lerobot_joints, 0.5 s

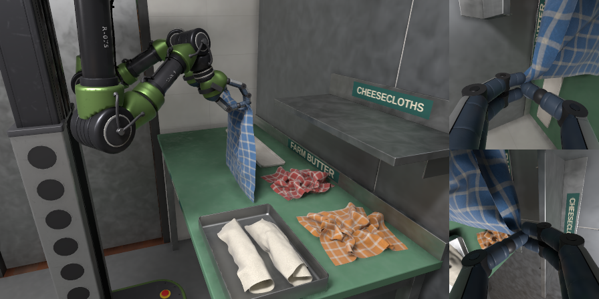R joints -37 -13 135 -12 -107 33, 444 -62 1162, 86 -1 -52, 52 0 86, 0, tips 0 -4 141, 12 5 144, -12 6 144. L joints -14 -21 141 -5 -102 13, 445 168 1162, 85 0 -52, -52 0 -85, 0, tips 0 5 141, 12 -7 144, -12 -8 144. Torso joints 818. Base. Camera 94 -923 1393, 29 88 -39, 95 -32 -1
{"right_j1.pos": -37.5, "right_j2.pos": -12.9, "right_j3.pos": 135.3, "right_j4.pos": -12.1, "right_j5.pos": -106.8, "right_j6.pos": 32.7, "right_grip.pos": 0, "right_thumb_x.pos": 0.0, "right_thumb_y.pos": -4.1, "right_thumb_z.pos": 141.5, "right_index_x.pos": 11.5, "right_index_y.pos": 5.3, "right_index_z.pos": 144.4, "right_middle_x.pos": -11.5, "right_middle_y.pos": 6.1, "right_middle_z.pos": 144.1, "left_j1.pos": -14.4, "left_j2.pos": -20.7, "left_j3.pos": 141.5, "left_j4.pos": -4.9, "left_j5.pos": -102.5, "left_j6.pos": 12.7, "left_grip.pos": 0, "left_thumb_x.pos": 0.0, "left_thumb_y.pos": 4.9, "left_thumb_z.pos": 141.1, "left_index_x.pos": 11.5, "left_index_y.pos": -6.7, "left_index_z.pos": 144.1, "left_middle_x.pos": -11.5, "left_middle_y.pos": -7.7, "left_middle_z.pos": 144.2, "t1.pos": 817.8, "forward.pos": 0.0, "left.pos": 0.0, "turn_left.pos": 0.0}

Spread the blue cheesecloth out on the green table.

{"right_j1.pos": -37.5, "right_j2.pos": -13.0, "right_j3.pos": 135.3, "right_j4.pos": -12.1, "right_j5.pos": -106.8, "right_j6.pos": 32.7, "right_grip.pos": 0, "right_thumb_x.pos": 0.0, "right_thumb_y.pos": 7.9, "right_thumb_z.pos": 135.2, "right_index_x.pos": 11.5, "right_index_y.pos": -4.7, "right_index_z.pos": 140.1, "right_middle_x.pos": -11.5, "right_middle_y.pos": -3.4, "right_middle_z.pos": 139.8, "left_j1.pos": -14.4, "left_j2.pos": -20.8, "left_j3.pos": 141.5, "left_j4.pos": -4.9, "left_j5.pos": -102.4, "left_j6.pos": 12.7, "left_grip.pos": 0, "left_thumb_x.pos": 0.0, "left_thumb_y.pos": -6.1, "left_thumb_z.pos": 135.4, "left_index_x.pos": 11.5, "left_index_y.pos": 3.7, "left_index_z.pos": 139.3, "left_middle_x.pos": -11.5, "left_middle_y.pos": 1.8, "left_middle_z.pos": 139.7, "t1.pos": 817.8, "forward.pos": 0.0, "left.pos": -0.1, "turn_left.pos": 0.0}
